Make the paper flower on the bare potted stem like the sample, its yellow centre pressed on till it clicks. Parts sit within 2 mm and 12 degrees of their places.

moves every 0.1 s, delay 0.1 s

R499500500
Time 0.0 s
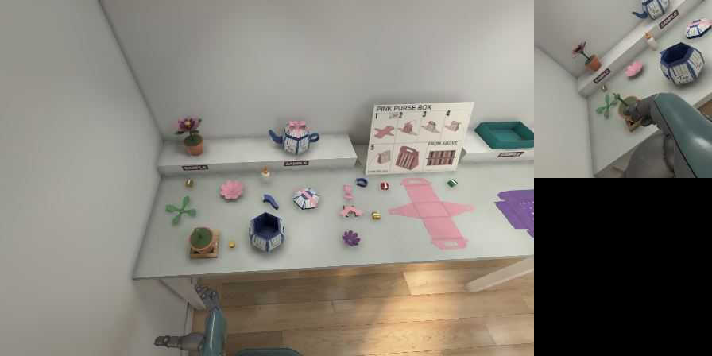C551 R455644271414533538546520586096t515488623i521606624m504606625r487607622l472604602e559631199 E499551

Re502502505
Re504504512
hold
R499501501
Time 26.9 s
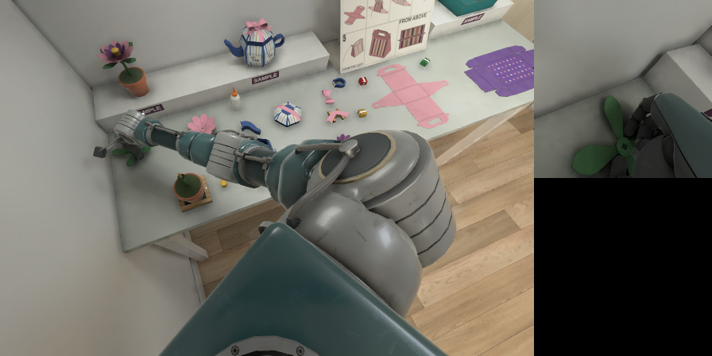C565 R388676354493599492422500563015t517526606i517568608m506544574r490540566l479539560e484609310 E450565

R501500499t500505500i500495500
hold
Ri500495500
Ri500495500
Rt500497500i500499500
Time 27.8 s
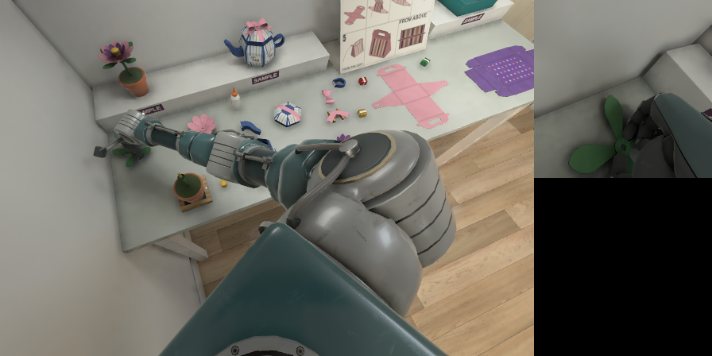C565 R388676354493599492422500563009t517529606i518562607m506544573r490540565l479539559e484609310 E450565

Rm500500497r500500497
Rm500500497r500500497l500500498
Rm500500497r500501498l500501498
hold
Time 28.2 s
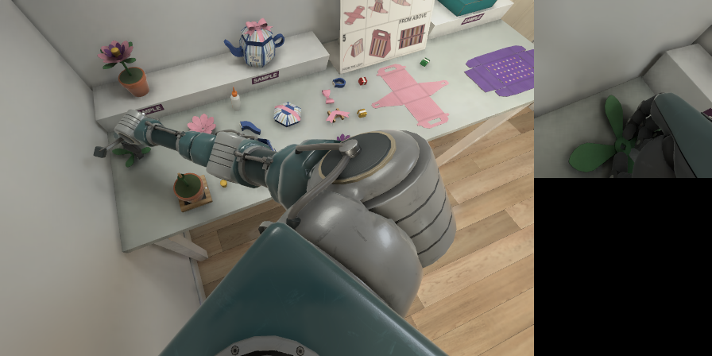C565 R388676354493599492422500563008t517530606i518563608m506544569r490540561l479539555e484609310 E450565

R500496499e498495500
R500489499m500500499r499501499l500501499e498488500
R500480499e499481501
R500474498e500478501
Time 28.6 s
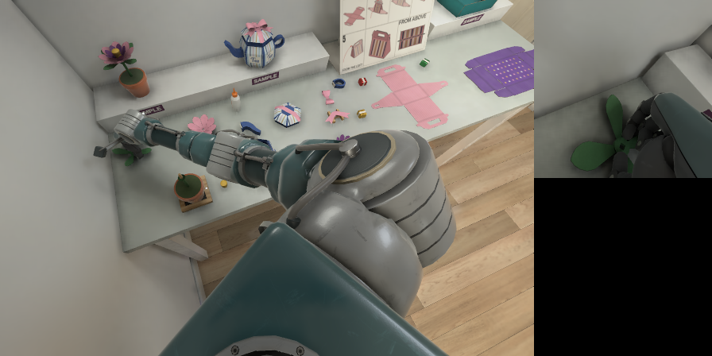C565 R388676354493599491422500563008t517530606i518563608m506544567r490541560l479540554e484609310 E450565

R501473498e500478501
R501476498e499478500
R500479499e498477500
R500480498e497478500
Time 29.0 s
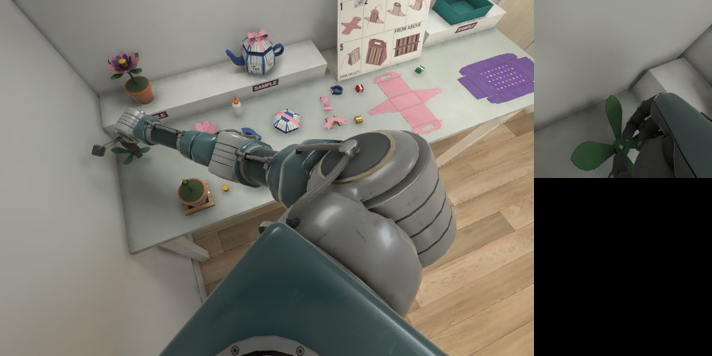C565 R388674354493599492422500563008t517530606i518563608m506544566r490541559l478541553e485610310 E450565

R500478498e498478500
R501479498e498477500
R501478499e497476500
R500480499e497476500
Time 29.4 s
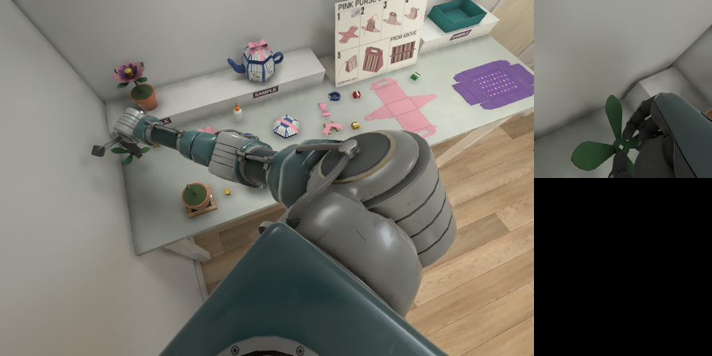C565 R388674354493599492422500563008t517530606i518563608m506544566r490541559l478541553e485609310 E450565

R500484498e495477499
R500492498e496485499
Re497493500
hold
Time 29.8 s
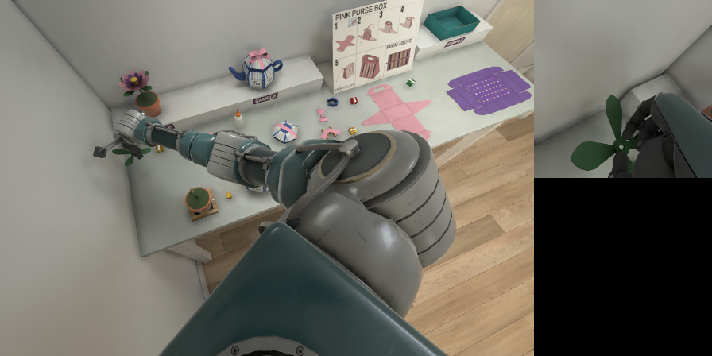C565 R388676354493599492422500563008t517530606i518563608m506544566r490541559l478541553e484609310 E450565

hold
R501498499
R502498498
R509496493501501500500
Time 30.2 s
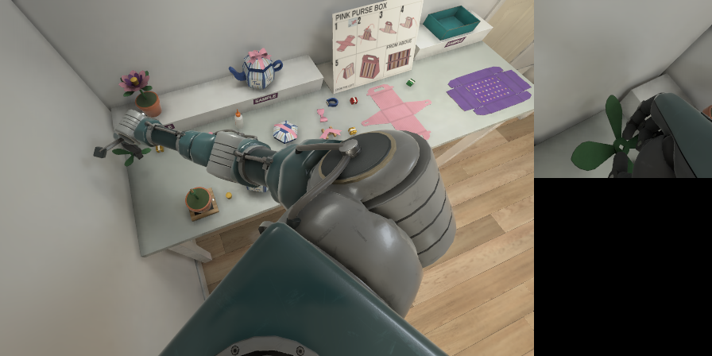C565 R388676354493599492422500563008t517530606i518563608m506544566r490541559l478541553e484609310 E450565

R519493487501504500500
R530488479501507500500
R539485473502509500500
R544484469502510499500
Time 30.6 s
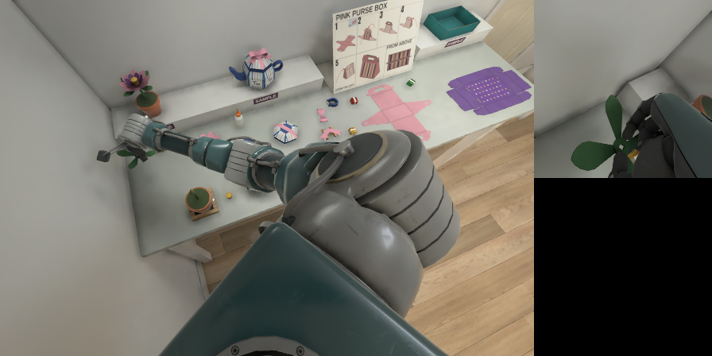C565 R395673349492599493426499567008t517530606i518563608m506544566r490541559l478541553e495616308 E450565

R545484467502510499500
R545484467502510499500
R546486468502510498500
R546488468502511498500
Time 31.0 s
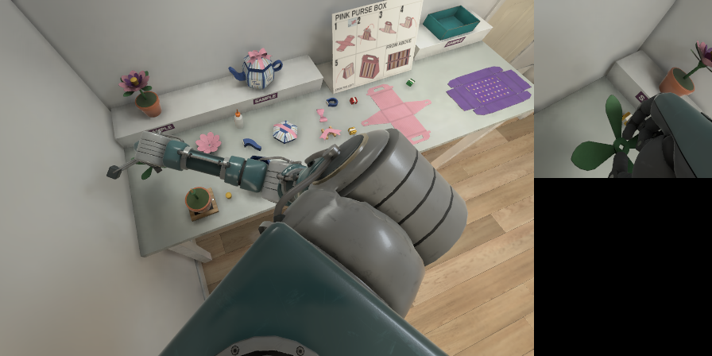C565 R413666337492600498436496577008t517530606i518563608m506544566r490541559l478541553e514627301 E450565

R547491468502511498500
R546496468502511498500
R544500469502510498500
R536503474502508498500
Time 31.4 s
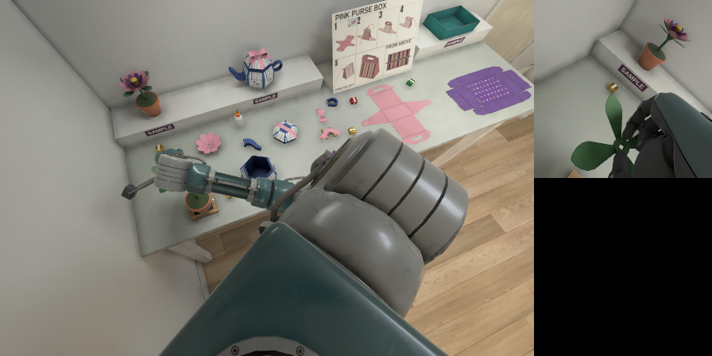C565 R433662324493600502449495586008t517530606i518563608m506544566r490541559l478541553e530631291 E450565

R526505481501506498500e521501487
R513505489
R504503496500501499500t500501500i501496498
hold
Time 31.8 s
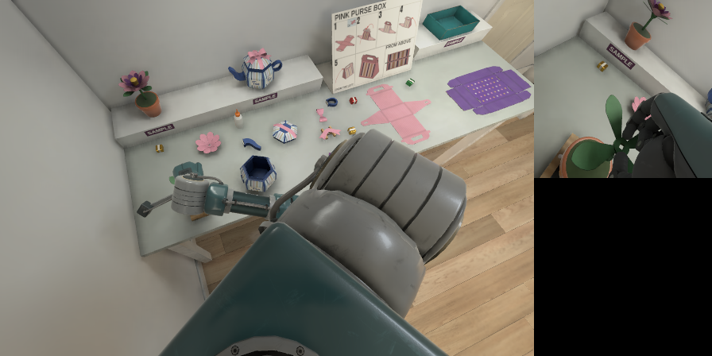C565 R444663317495600504457494590008t517530606i518563608m506544566r490541559l478541553e539632284 E450565

hold
R499500498499500499500
R499502498498500498500
R498505499498500499500
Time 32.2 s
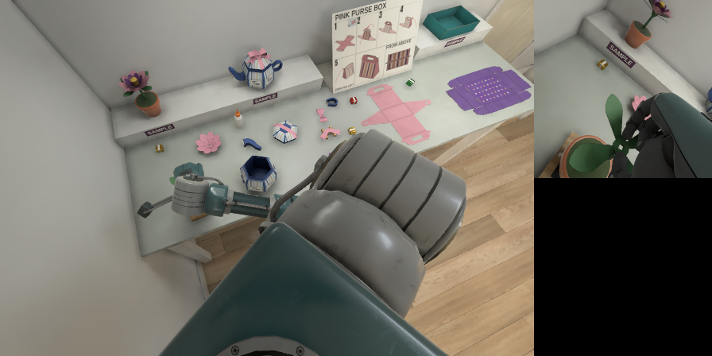C565 R445664316496600504458495590008t517530607i518562607m506544566r490541559l478541553e539632284 E450565

R499508499498500499500
hold
R500501499
hold
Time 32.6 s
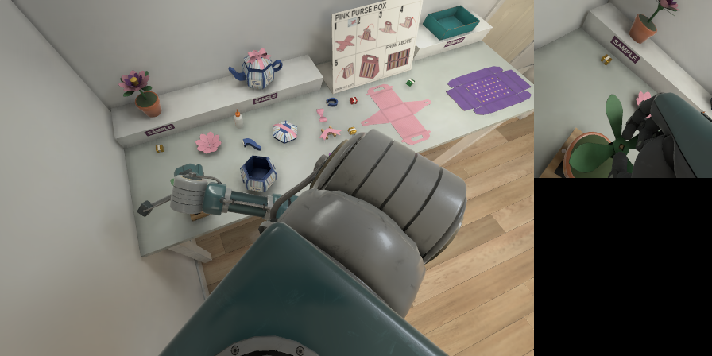C565 R444666316498600501458498591008t517530607i518562607m506544566r490541559l478541553e538632284 E450565

R500500498
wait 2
R500503499500501500500
R500507499499501500500
R500510499498501499500
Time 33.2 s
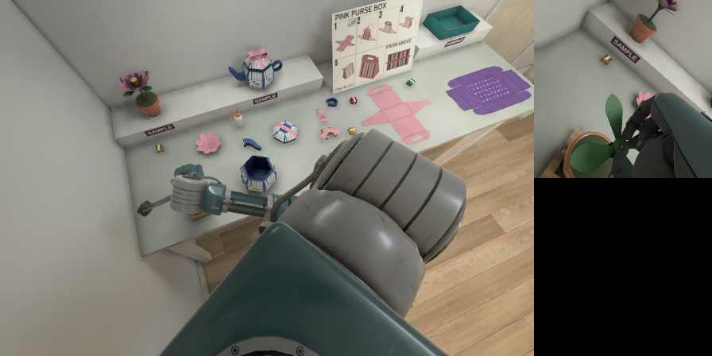C565 R444667316498600501458498591008t517530607i518562607m506544566r490541559l478541553e537633284 E450565

R500509499498501499500
R500505499
hold
hold
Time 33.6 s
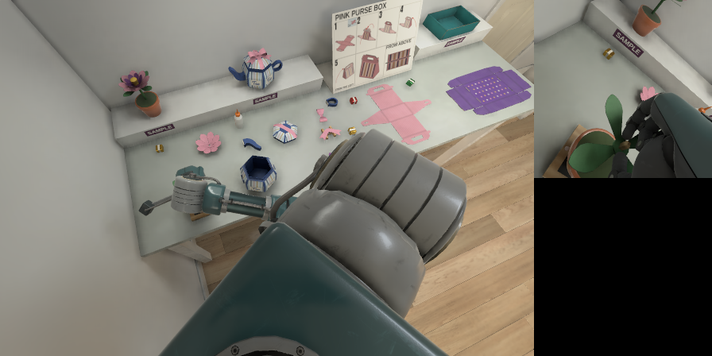C565 R444671316499600498459501591008t517530607i518562607m506544566r490541559l478541553e537633283 E450565

Ri500497499
Rt500499503i499502506
Rt500489512i497516515m500500502r500500501
Rt499473517i495533517m500500505r500500502l500500502
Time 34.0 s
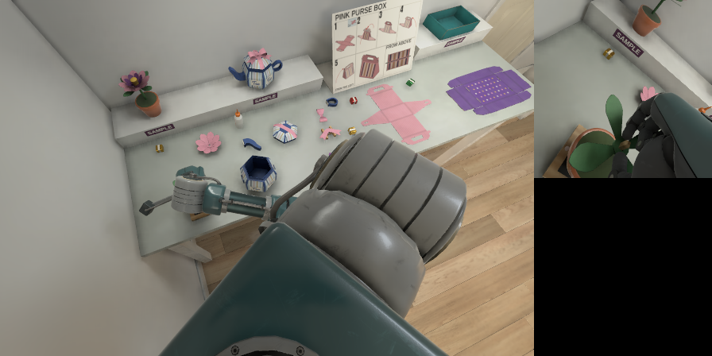C565 R444670317498600498459501591008t517530607i518562609m506544566r490541559l478541553e537633283 E450565

Rt498466513i499537508m500500506r500498504l500500503
Rt499474504i501524500m500500506r500498504l501498505
Rt499485499r500499503l501498503
Rt499492498i500503499r500500502l500499503
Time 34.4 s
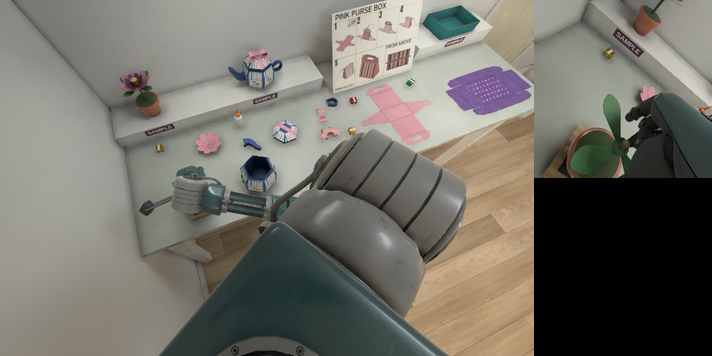C565 R444671317499600498459501591062t516496625i515602625m506543573r490540563l478540557e537633283 E450565

hold
Ri500501500r500501501l500500501
Rr500501501
hold
R500498498t500503501i500497501
